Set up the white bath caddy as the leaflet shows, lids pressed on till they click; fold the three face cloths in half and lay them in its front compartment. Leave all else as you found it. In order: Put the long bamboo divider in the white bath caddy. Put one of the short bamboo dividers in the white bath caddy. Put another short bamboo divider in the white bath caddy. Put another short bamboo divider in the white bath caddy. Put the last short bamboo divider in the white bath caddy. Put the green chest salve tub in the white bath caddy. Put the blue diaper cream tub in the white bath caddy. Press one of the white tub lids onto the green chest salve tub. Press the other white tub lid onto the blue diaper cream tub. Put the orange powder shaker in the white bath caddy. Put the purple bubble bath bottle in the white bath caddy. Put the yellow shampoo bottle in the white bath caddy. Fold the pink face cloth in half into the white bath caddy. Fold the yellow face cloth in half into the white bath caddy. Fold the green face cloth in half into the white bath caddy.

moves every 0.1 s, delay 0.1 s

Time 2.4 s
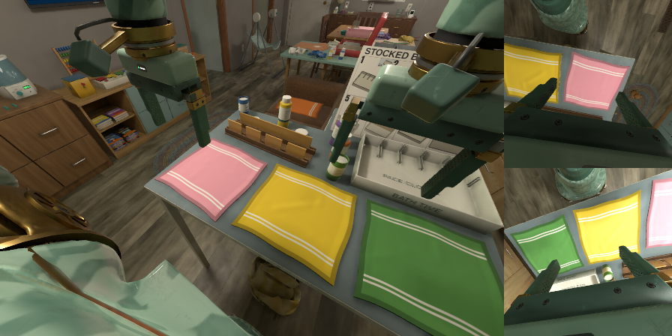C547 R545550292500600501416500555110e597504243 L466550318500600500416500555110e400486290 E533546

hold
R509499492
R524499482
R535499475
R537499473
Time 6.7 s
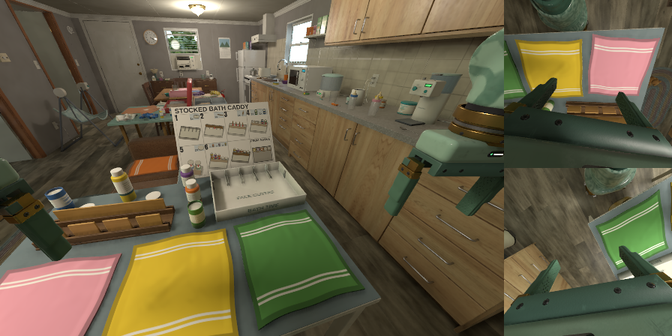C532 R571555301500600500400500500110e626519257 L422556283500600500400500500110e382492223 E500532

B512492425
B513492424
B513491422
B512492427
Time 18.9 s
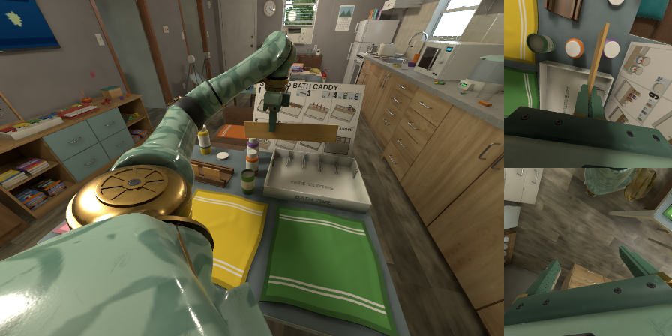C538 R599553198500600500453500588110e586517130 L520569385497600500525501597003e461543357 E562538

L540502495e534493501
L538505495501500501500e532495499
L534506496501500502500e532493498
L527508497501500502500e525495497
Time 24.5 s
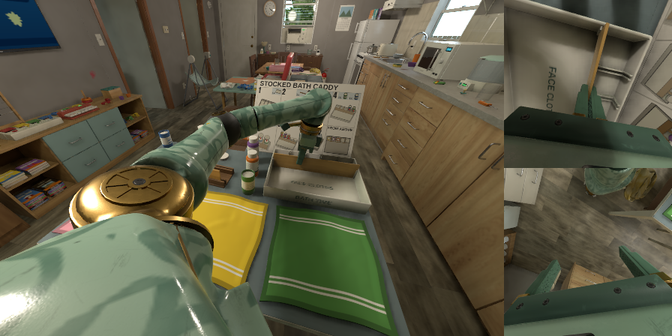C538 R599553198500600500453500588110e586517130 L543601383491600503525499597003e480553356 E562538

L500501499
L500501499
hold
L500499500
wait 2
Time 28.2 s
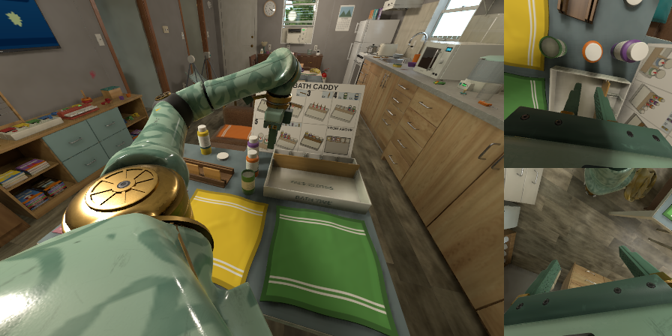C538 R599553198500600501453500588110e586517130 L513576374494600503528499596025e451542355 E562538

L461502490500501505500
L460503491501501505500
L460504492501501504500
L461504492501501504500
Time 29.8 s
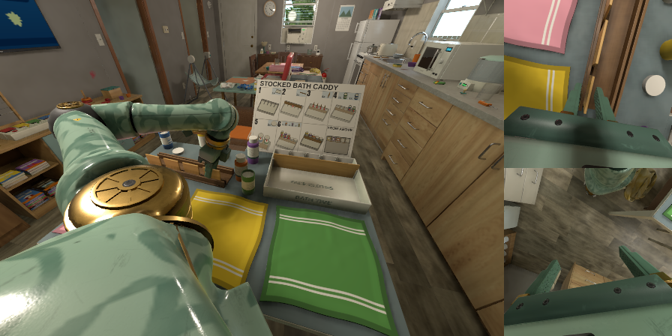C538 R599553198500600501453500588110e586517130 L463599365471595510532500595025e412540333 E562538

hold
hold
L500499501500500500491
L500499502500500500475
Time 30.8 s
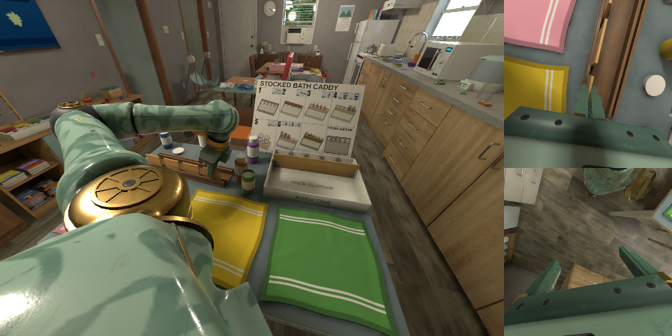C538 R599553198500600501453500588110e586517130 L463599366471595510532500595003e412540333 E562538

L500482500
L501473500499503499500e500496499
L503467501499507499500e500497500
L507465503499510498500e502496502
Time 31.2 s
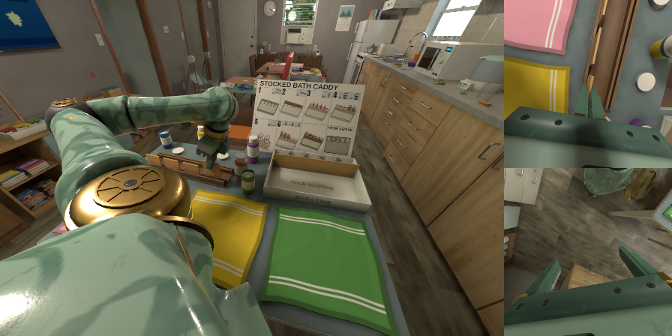C538 R599553198500600500453500588110e586517130 L464588366473596511537500593003e412539333 E562538

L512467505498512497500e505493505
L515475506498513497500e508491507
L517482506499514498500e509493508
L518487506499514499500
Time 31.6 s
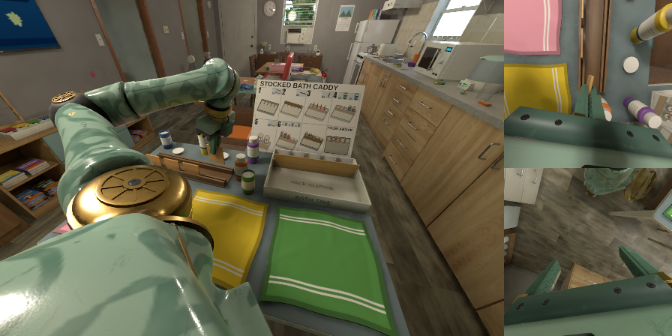C538 R599553198500600500453500588110e586517130 L471577368479597513554500584003e415536336 E562538

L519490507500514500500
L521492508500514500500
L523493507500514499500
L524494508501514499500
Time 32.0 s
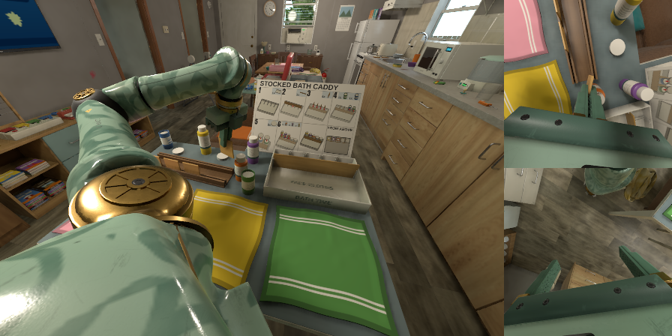C538 R599553198500600500453500588110e586517130 L480573371483597517571501570003e422537341 E562538

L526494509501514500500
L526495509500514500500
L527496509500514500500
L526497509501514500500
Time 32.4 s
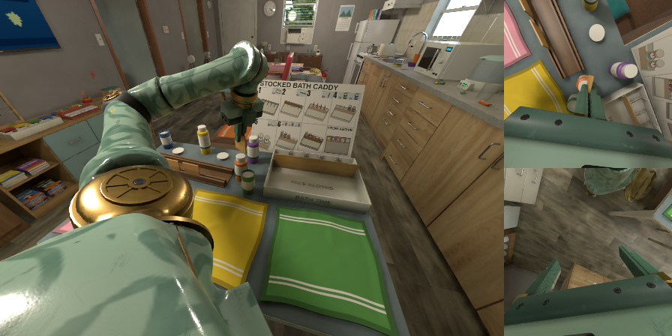C538 R599553198500600500453500588110e586517130 L492571376487597520584501554003e432539348 E562538

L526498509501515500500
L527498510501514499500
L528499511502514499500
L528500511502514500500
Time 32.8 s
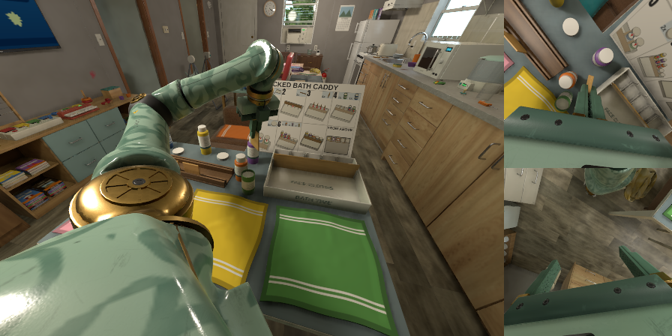C538 R599553198500600500453500588110e586517130 L504571380492597523594500534003e442542352 E562538

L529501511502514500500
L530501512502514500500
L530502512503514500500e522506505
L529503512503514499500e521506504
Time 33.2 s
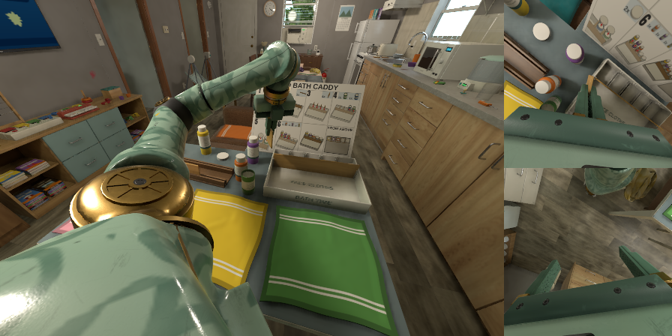C538 R599553198500600500453500588110e586517130 L517572386496596527599500513003e453545355 E562538

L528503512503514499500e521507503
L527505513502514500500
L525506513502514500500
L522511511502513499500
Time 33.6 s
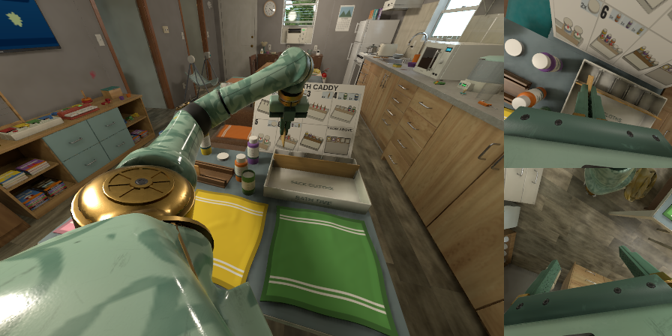C538 R599553198500600500453500588110e586517130 L529574391502596529600500491003e463549357 E562538

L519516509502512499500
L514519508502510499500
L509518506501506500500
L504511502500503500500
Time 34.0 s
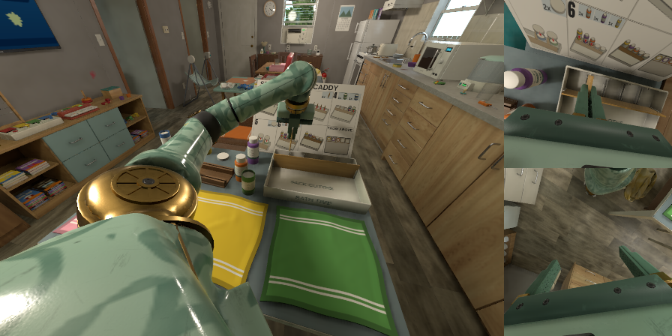C538 R599553198500600500453500588110e586517130 L535581394507595530597500478003e467553356 E562538

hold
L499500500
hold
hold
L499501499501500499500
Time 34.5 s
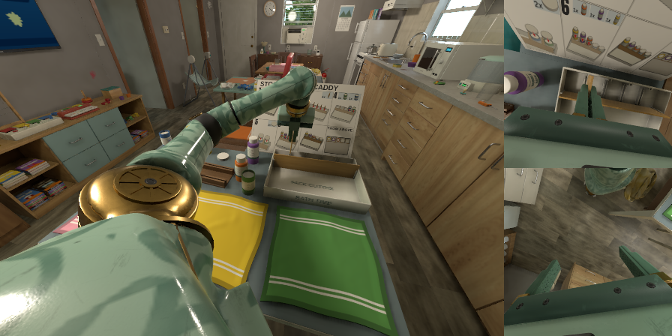C538 R599553198500600501453500588110e586517130 L536583395507595530597500476003e467555356 E562538

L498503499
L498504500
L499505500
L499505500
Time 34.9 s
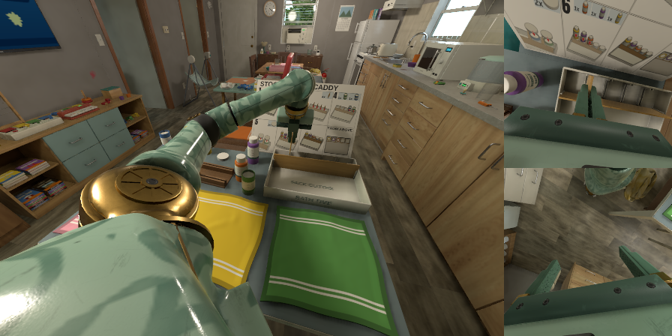C538 R599553198500600501453500588110e586517130 L536585395508595530597499476003e466555356 E562538

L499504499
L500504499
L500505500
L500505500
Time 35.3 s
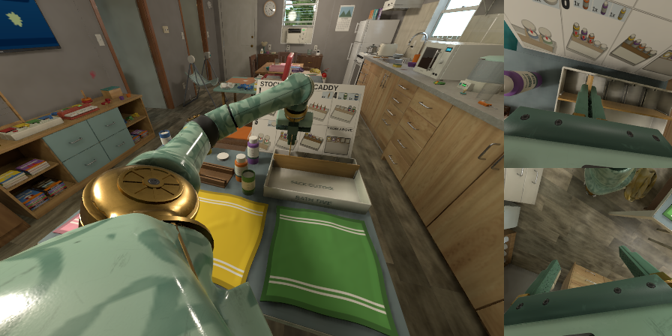C538 R599553198500600501453500588110e586517130 L535587395508595530597500476003e465556356 E562538

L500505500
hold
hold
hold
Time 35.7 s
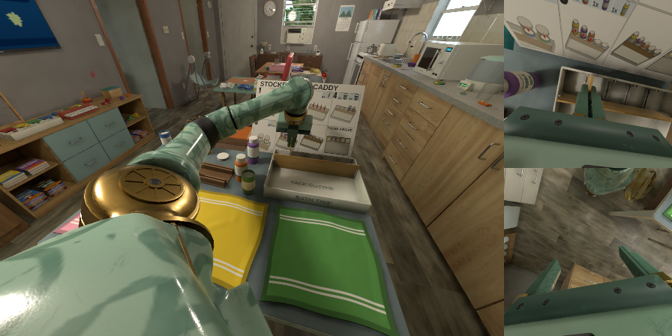C538 R599553198500600500453500588110e586517130 L536589395508595530597500476003e465557356 E562538

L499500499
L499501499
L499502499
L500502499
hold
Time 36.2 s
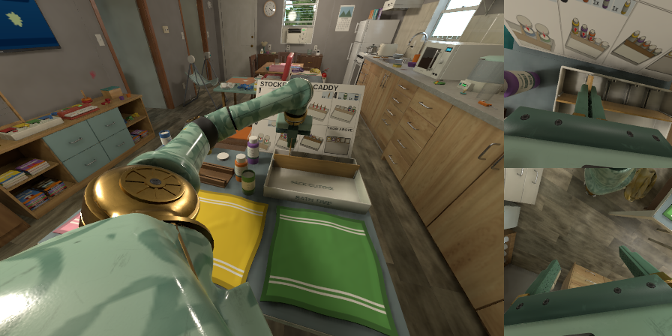C538 R599553198500600500453500588110e586517130 L535590395508595530597500476003e465557356 E562538

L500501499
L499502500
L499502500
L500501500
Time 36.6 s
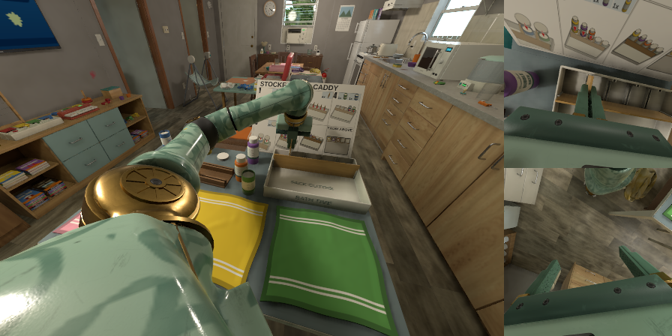C538 R599553198500600500453500588110e586517130 L535591395508595530597500476003e464557356 E562538

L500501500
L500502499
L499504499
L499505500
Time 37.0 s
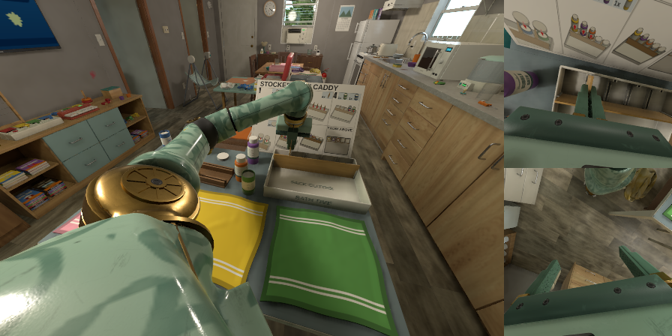C538 R599553198500600500453500588110e586517130 L536592394508595531597500476003e464557356 E562538

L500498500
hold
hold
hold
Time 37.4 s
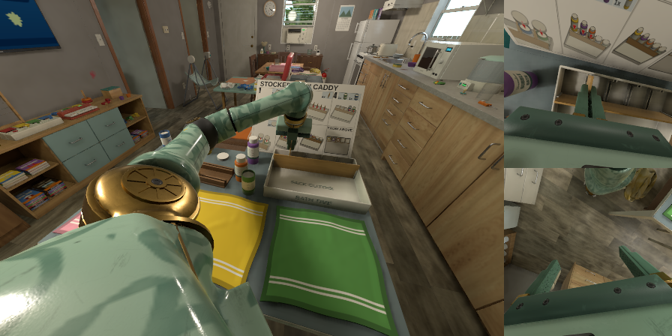C538 R599553198500600501453500588110e586517130 L536592395508595530597500476003e464557356 E562538

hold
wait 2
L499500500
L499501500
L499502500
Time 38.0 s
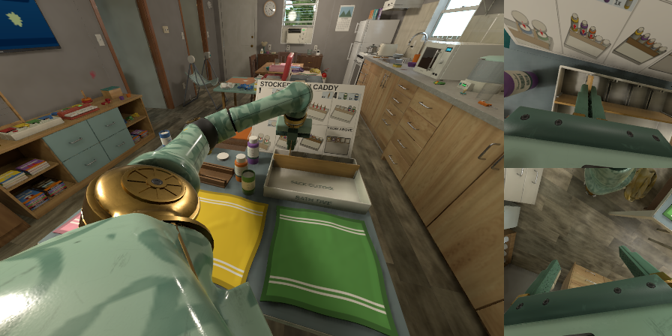C538 R599553198500600500453500588110e586517130 L535592395508595530597500476003e464557356 E562538

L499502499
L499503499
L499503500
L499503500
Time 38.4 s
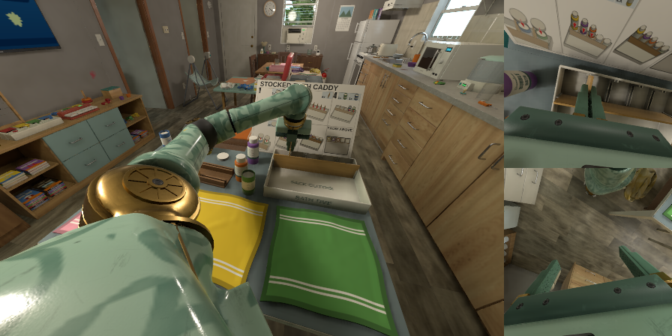C538 R599553198500600500453500588110e586517130 L535593395508595530597499476003e464558356 E562538

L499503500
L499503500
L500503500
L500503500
